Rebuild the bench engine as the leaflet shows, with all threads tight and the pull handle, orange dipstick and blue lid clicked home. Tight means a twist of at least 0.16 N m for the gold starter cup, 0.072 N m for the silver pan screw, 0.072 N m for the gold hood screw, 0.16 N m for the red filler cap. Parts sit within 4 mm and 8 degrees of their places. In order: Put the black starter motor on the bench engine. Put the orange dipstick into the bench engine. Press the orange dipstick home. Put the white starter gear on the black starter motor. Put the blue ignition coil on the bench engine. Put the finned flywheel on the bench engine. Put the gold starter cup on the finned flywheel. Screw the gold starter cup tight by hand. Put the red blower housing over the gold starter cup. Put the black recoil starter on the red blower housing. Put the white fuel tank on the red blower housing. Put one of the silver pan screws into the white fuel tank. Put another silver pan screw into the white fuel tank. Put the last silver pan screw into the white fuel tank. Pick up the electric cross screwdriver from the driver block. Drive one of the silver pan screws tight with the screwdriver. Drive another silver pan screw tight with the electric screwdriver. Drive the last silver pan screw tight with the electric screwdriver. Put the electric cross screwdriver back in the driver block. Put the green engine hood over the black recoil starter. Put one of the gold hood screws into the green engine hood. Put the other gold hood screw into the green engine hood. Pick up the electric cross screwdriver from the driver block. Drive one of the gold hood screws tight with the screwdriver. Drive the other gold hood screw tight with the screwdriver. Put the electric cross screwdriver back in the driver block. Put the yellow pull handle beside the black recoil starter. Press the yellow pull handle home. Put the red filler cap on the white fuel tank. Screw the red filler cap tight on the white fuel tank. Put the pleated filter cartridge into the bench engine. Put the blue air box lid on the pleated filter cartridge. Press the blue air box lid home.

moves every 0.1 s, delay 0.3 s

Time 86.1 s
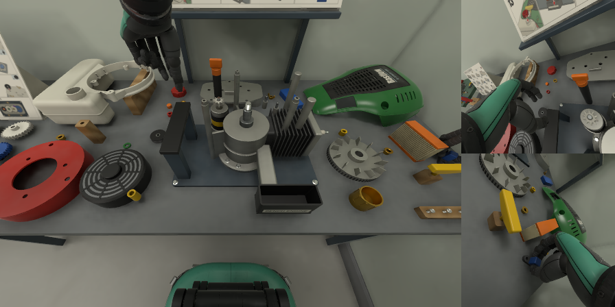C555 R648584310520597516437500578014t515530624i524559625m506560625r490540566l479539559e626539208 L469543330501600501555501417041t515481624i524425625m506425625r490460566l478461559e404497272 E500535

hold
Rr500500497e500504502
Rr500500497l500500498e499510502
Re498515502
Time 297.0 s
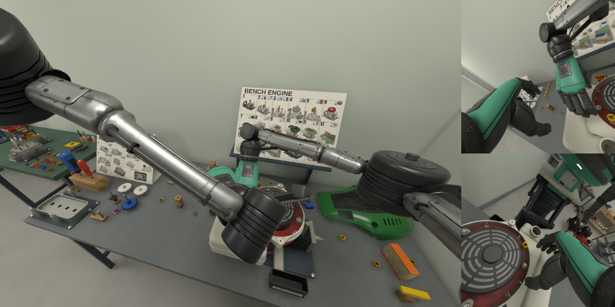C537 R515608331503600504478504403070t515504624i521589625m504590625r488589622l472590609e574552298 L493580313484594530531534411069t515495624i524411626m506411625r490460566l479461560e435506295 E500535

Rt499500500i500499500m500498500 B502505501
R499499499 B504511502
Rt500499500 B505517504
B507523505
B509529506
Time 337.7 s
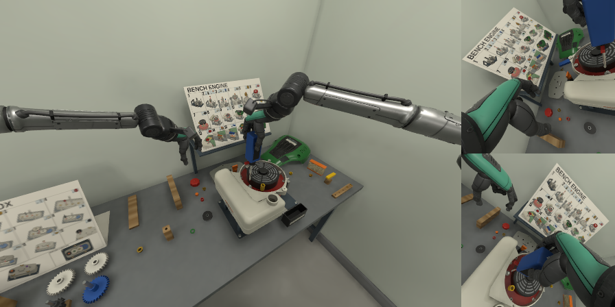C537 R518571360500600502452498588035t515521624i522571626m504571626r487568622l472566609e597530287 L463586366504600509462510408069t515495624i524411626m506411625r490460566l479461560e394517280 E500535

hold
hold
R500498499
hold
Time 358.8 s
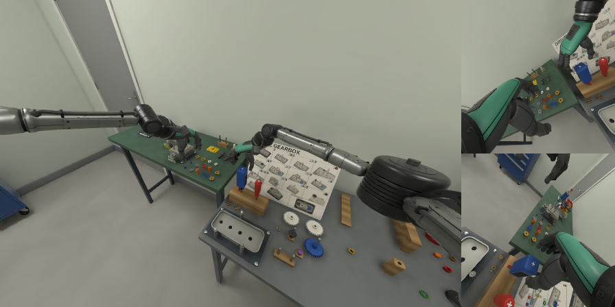C537 R512612381500600503414499551067t515506624i520588626m504588626r487588622l473589609e575555297 L462587370504600508457509410069t515495624i524411626m506411625r490460566l479461560e395520282 E500535

Rt500485499i502514499m502516500r502456458l507450476
Rt500489498i502510498m502513499r502470453l505459453
Rr501487468l502483454
Rr501498488l499499476
Rl500503493
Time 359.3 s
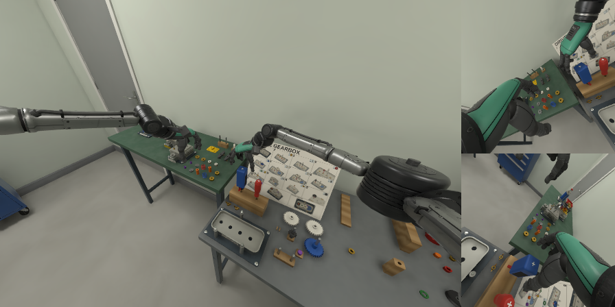C537 R512612380500600503414499551091t515493624i523600626m505599626r488552602l477556606e575555297 L462587370504600508457509410069t515495624i524411626m506411625r490460566l479461560e395520282 E500535

Rr500500498l500501497
Rr500501496 Lt516493501i500491498m500496501r500500501
Rr500500498 Lt543468494i501477494m500483501r499500517l500501504
Rr500500498 Lt555443478i502459483m500460495r496473549l496493529
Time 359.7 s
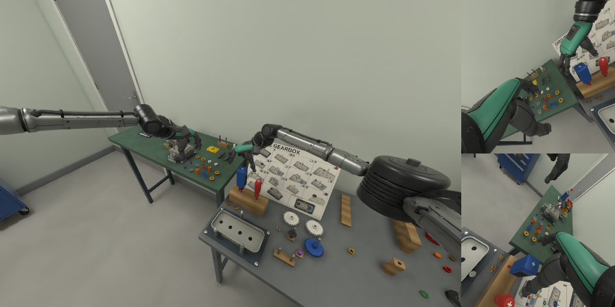C537 R511612380500600503414499551096t515488623i524606624m506606625r490540571l479539562e575555297 L462587370504600508457509410069t515495624i524411626m506411625r490460566l479461560e395520282 E500535

Lt538425460i502460479m499450485r490421547l488458544
Rr500500498 Lt501428455i502470479m498460482r493401517l478424525
Lt485453469r496425487l484425497
Lt485480487i500495496m499490491l494458486
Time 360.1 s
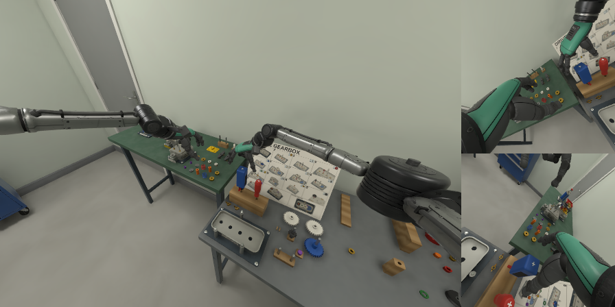C537 R511612381500600503414499551096t515488623i524606624m506606625r490540567l478539560e575555297 L462587370504600508457509410061t567457614i525380616m506383625r489452602l481459578e395520282 E500535

Lt496499501i496510510m500502501r501491492l500489492
Lt496513509i491540526m499543518r501519512l501507506
Lt488527513i491571527m500590503r504566515l507540514
Lt476539508i495578514m502594466r506595483l515572494
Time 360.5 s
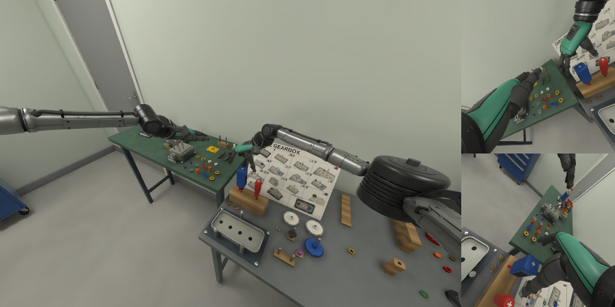C537 R511612380500600503414499551096t515488623i524606624m506606625r490540566l478539560e575555297 L462587371504600508457509410029t561399575i527359599m504352608r482362604l460383591e395520282 E500535

Lt467545498i499552502m503560453r506575450l516568467
Lt475532495i500523497m502519468l506539460
Lt484518494i500508498m500503491l505509472
Lm500501494r500500493
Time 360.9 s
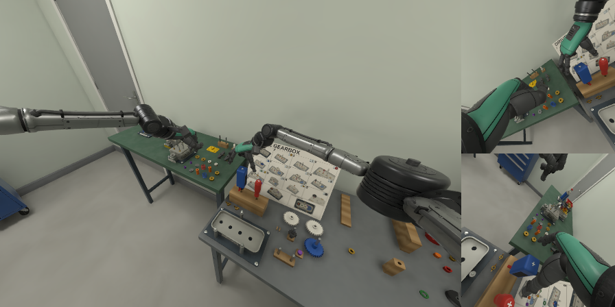C537 R511612380500600503414499551096t515488623i524606624m506606625r490540566l478539560e575555297 L462587370504600508457509410000t548422588i516424629m504438612r487426617l472423603e395520282 E500535

R500498500 L499499501i500504499m500500495r500500498l501500495
R498489502 L496495505500497500500t498501498i500503499l501500498
R495477503t500503501i500497501m500497500 L492490511501494499500t499501499
R489463504501500500500t500505501i500495501m500495500e497481504 L487485517502492499500m500500499
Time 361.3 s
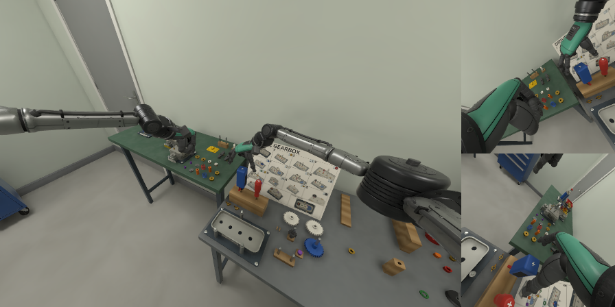C537 R511612380500600503414499551096t515488623i524606624m506606625r490540566l478539560e575555297 L462587371504600508457509410000t522454582i517449625m506457577r490460567l477461561e395520282 E500535

R483455503502500501500m500495500e495477506 L482482521502490499500
R475454500503500501500t500504501i500495500m500495500 L480478525502487499500
R469458497505499501500t500506501i500497500m500497500 L480476527503486499500
R463462494506499501500t501522503i499490502m500490501r500501498l501500498 L479476527503486499500
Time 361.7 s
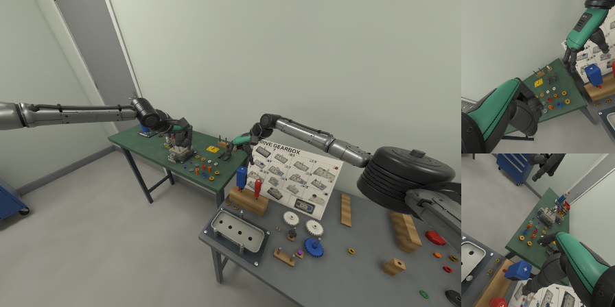C537 R508601382500600504414498551096t515491624i524602625m506603625r490540566l478539560e574550298 L457583376504599510465511407000t521455581i517452625m506457575r490460566l478461560e396519282 E500535

R459463492507500502500t500504501i500498500m500498500r500501500l501500500 L479476527503486499500
R457464491507500502500t501515501i499491501m500491500r500500498l500500498 L479476528503487499500e513493507
R457465490507499502500t500490498i500504499m500504500r500500501l500500501e483481504 L478477527503487499500
R457466490507499502500m500503500e481481503 L479477527503486498500
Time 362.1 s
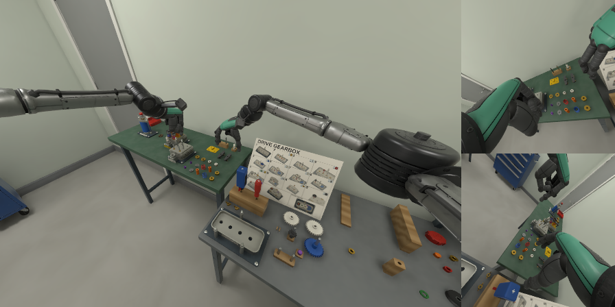C537 R494584381498599511414493550076t515504626i524594626m506595626r490540565l479539559e571543300 L449573388504599514485514402000t521455581i517452625m506457574r490460566l478461560e398517284 E500535

R457465490508500502500e480482502 L479476527503486498500
R456466490508500502500e477482501 L480477526503487499500
R457466491508499502500 L481479525502488500500
R460468492507499502500 L484481522502489500500
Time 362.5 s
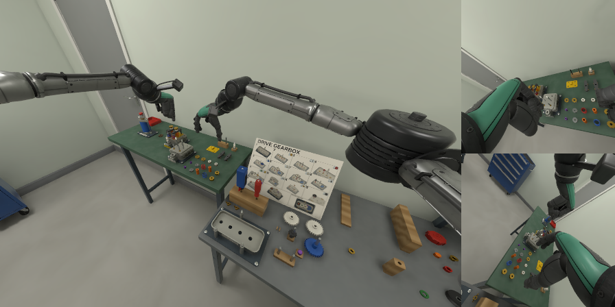C537 R478570378496598520414487548080t515501625i523595626m506596626r490540565l479539559e564535302 L441564398504598518502518402000t521455581i517452625m506457574r490460566l478461560e404515288 E500535

R465472492506500502500 L487484519502490499500
R474479494505500502500 L490488514502493500500
R484486496 L493492508502495500500
R493493498 L497496504
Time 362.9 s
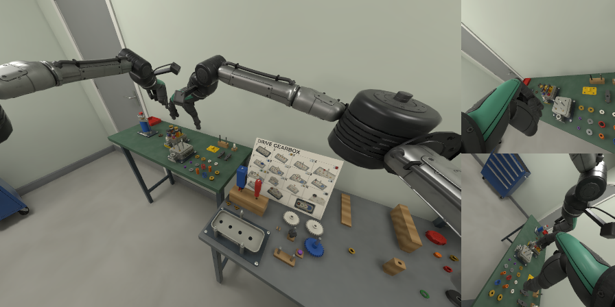C537 R458554374493595531414478546086t515496625i523597626m506597626r490540566l479539560e553528302 L432554410502598521522520405000t521455581i517452625m506457574r490460566l478461560e413515293 E500535

hold
hold
hold
L500499500
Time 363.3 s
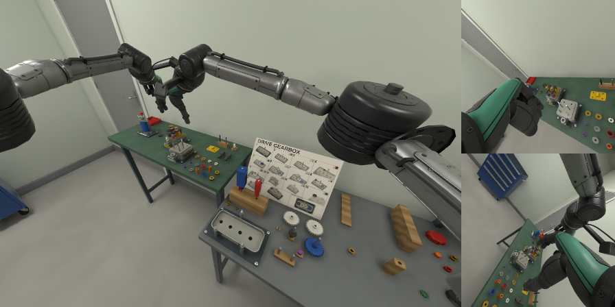C537 R452549372492593535414476545086t515496625i523597626m506597626r490540566l479539560e547525301 L430551413501597523528522406000t521455581i517452625m506457574r490460566l478461560e418516295 E500535

hold
B499499498
B498494491
B495487481
B493480470
B490474460
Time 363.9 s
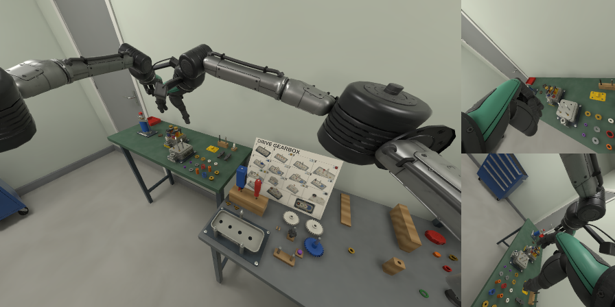C537 R452550372492594534414476545086t515496625i523597626m506597626r490540566l479539560e547525301 L430552413501597523528522406000t521455581i517452625m506457574r490460566l478461560e418516295 E500535

B487468451
B484463443
B482459436
B481455430
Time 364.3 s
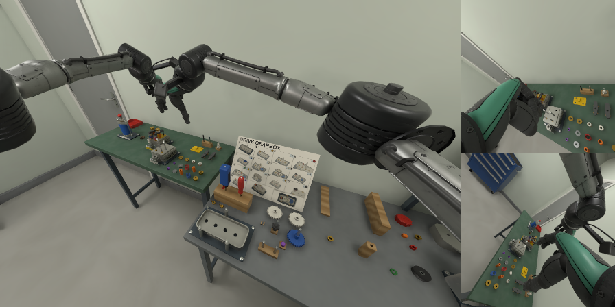C537 R452550372492594534414476545086t515496625i523597626m506597626r490540566l479539560e545525302 L430552413502597523528522406000t521455581i517452625m506457574r490460566l478461560e416516294 E500536

B479452425
B478449421
L502498498 B477448419
R501498498501500500500 B477448418
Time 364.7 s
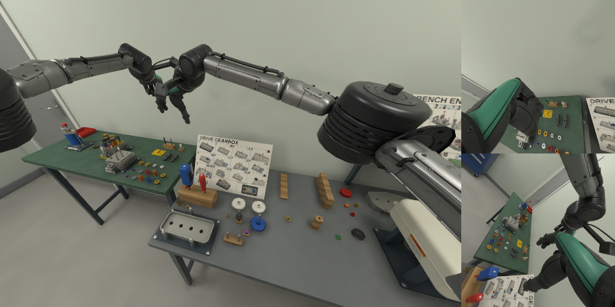C537 R452550373492594534414476545086t515496625i523597626m506597626r490540566l479539560e548525301 L430552413501597523528522406000t521455581i517452625m506457574r490460566l478461560e419516295 E500536

L500498497500500500500 B477448418
B477449420
B478451423
R499499498 B480454428
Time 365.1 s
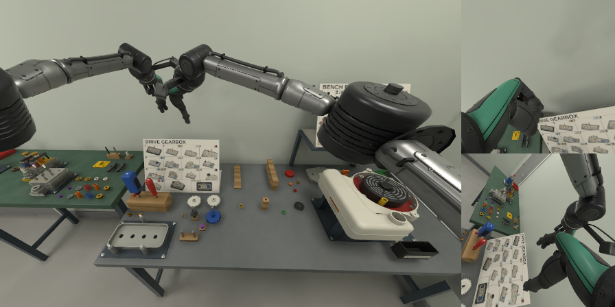C537 R452550373492593535414476545086t515496625i523597626m506597626r490540566l479539560e542525303 L430552413501597523528522406000t521455581i517452625m506457574r490460566l478461560e413516293 E500536

B482457433
R498500499 B484461440
B486466448
B489472457
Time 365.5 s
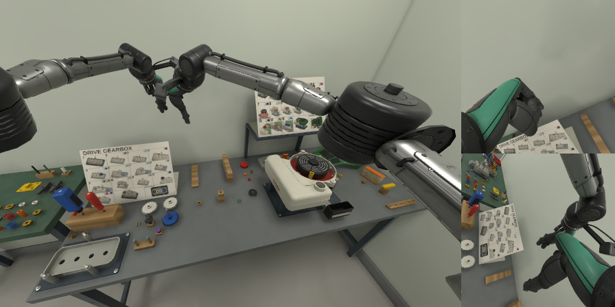C537 R452549373491593535414475545086t515496625i523597626m506597626r490540566l479539560e547525301 L430551413501597523528522406000t521455581i517452625m506457574r490460566l478461560e418516295 E500535

B492479466
B494485476
B497491487
B500496496
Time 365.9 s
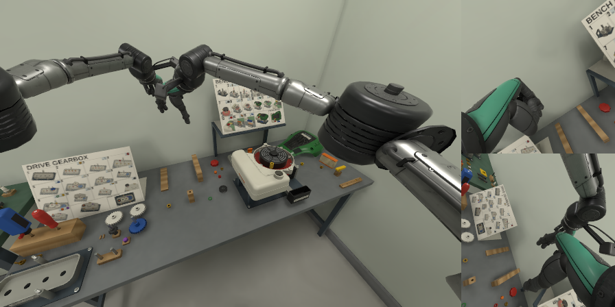C537 R452549373491593535414475545086t515496625i523597626m506597626r490540566l479539560e546525301 L430551413501597523528522406000t521455581i517452625m506457574r490460566l478461560e417516295 E500535

B504495499
B507489498
B511482496
B516475494
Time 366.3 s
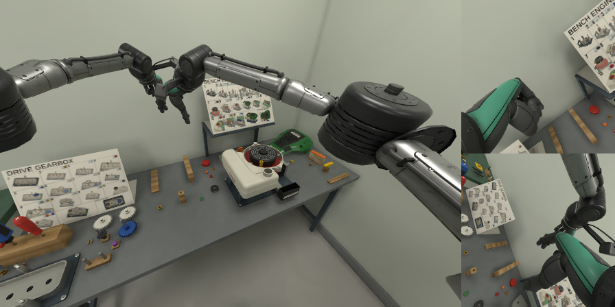C537 R452549373492593535414475545086t515496625i523597626m506597626r490540566l479539560e547525301 L430551413501597523528522406000t521455581i517452625m506457574r490460566l478461560e418516296 E500535

B520468493
B523463492
B526459491
B529454490
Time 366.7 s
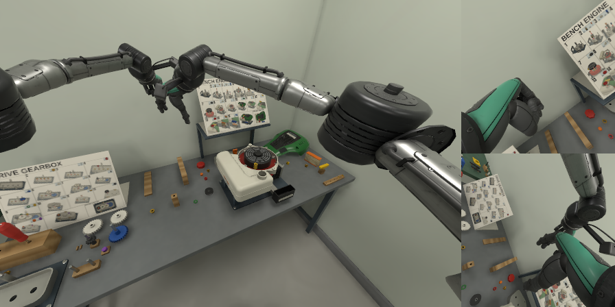C537 R452549373492593535414476545086t515496625i523597626m506597626r490540566l479539560e549525302 L430551413502597523528522406000t521455581i517452625m506457574r490460566l478461560e420516296 E500535

B532449489
B534446488
B536443487
B537440486
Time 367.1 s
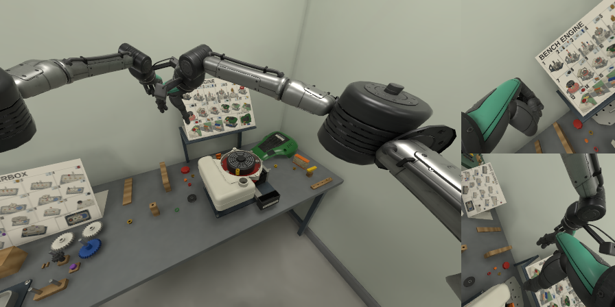C537 R452549373492593535414476545086t515496625i523597626m506597626r490540566l479539560e545525300 L430552413502597523528522406000t521455581i517452625m506457574r490460566l478461560e416516294 E500535

B538438486
B539438486
B539438486
B539438486
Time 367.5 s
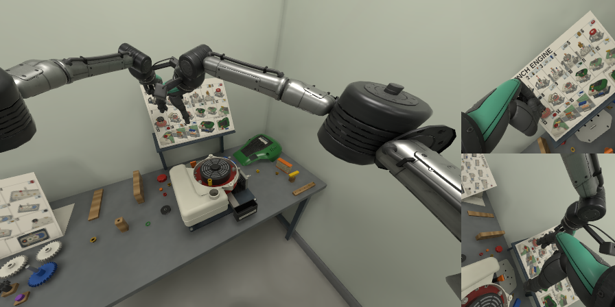C537 R452549373492593535414476545086t515496625i523597626m506597626r490540566l479539560e544525299 L430552413501597523528522406000t521455581i517452625m506457574r490460566l478461560e415516293 E500535

B538439487
B537442487
B535444487
B533447488
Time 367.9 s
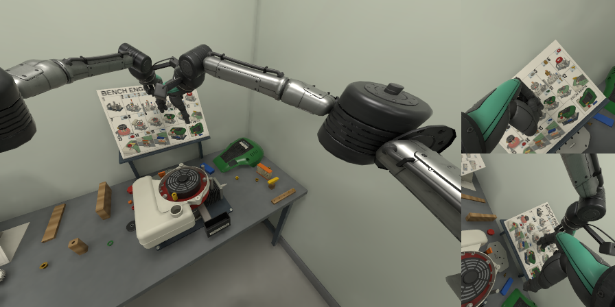C537 R452549373492593535414476545086t515496625i523597626m506597626r490540566l479539560e544525299 L430552413501597523528522406000t521455581i517452625m506457574r490460566l478461560e415516293 E500535

B530451489
B528456490
B525461491
B522466493
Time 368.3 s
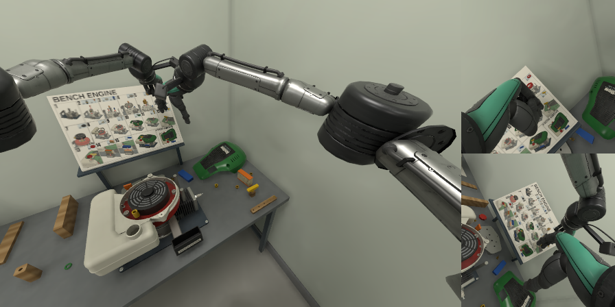C537 R452549373492593535414475545086t515496625i523597626m506597626r490540566l479539560e544525299 L430552413501597523528522406000t521455581i517452625m506457574r490460566l478461560e415516293 E500536

B518472494
B514478495
B509485496
B505491498
